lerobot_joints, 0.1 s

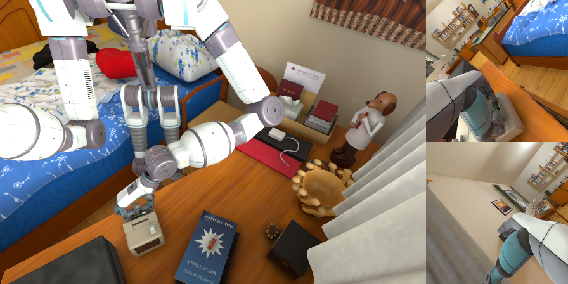R joints 33 -2 2 120 10 -44 66, 763 -148 584, 75 66 -2, 63 -71 31, 119, tips 21 -14 152, 30 130 154, 6 130 155. L joints 35 41 -58 116 39 -55 -10, 499 27 64, 17 6 -98, -38 92 -1, 14, tips 25 -34 133, 26 -83 135, 9 -54 93. Torso joints 559. Camera 850 250 833, -67 6 -74, 3 100 5
{"right_j1.pos": 32.8, "right_j2.pos": -2.4, "right_j3.pos": 2.2, "right_j4.pos": 120.1, "right_j5.pos": 10.3, "right_j6.pos": -44.5, "right_j7.pos": 65.6, "right_grip.pos": 100, "right_thumb_x.pos": 21.3, "right_thumb_y.pos": -13.6, "right_thumb_z.pos": 151.9, "right_index_x.pos": 29.9, "right_index_y.pos": 129.6, "right_index_z.pos": 153.6, "right_middle_x.pos": 5.8, "right_middle_y.pos": 130.2, "right_middle_z.pos": 154.5, "left_j1.pos": 34.9, "left_j2.pos": 40.7, "left_j3.pos": -58.1, "left_j4.pos": 116.1, "left_j5.pos": 38.7, "left_j6.pos": -54.9, "left_j7.pos": -9.8, "left_grip.pos": 12, "left_thumb_x.pos": 24.6, "left_thumb_y.pos": -34.2, "left_thumb_z.pos": 133.3, "left_index_x.pos": 25.6, "left_index_y.pos": -82.6, "left_index_z.pos": 135.4, "left_middle_x.pos": 8.6, "left_middle_y.pos": -54.1, "left_middle_z.pos": 92.7, "t1.pos": 558.9}

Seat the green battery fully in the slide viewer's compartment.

{"right_j1.pos": 32.8, "right_j2.pos": -2.3, "right_j3.pos": 2.2, "right_j4.pos": 120.1, "right_j5.pos": 10.3, "right_j6.pos": -44.5, "right_j7.pos": 65.6, "right_grip.pos": 100, "right_thumb_x.pos": 21.2, "right_thumb_y.pos": -13.5, "right_thumb_z.pos": 151.9, "right_index_x.pos": 30.0, "right_index_y.pos": 129.5, "right_index_z.pos": 153.6, "right_middle_x.pos": 5.7, "right_middle_y.pos": 130.2, "right_middle_z.pos": 154.5, "left_j1.pos": 35.3, "left_j2.pos": 41.0, "left_j3.pos": -57.7, "left_j4.pos": 117.4, "left_j5.pos": 39.1, "left_j6.pos": -56.0, "left_j7.pos": -9.2, "left_grip.pos": 12, "left_thumb_x.pos": 25.0, "left_thumb_y.pos": -33.3, "left_thumb_z.pos": 133.8, "left_index_x.pos": 25.5, "left_index_y.pos": -82.0, "left_index_z.pos": 135.4, "left_middle_x.pos": 8.6, "left_middle_y.pos": -54.1, "left_middle_z.pos": 92.1, "t1.pos": 558.9}
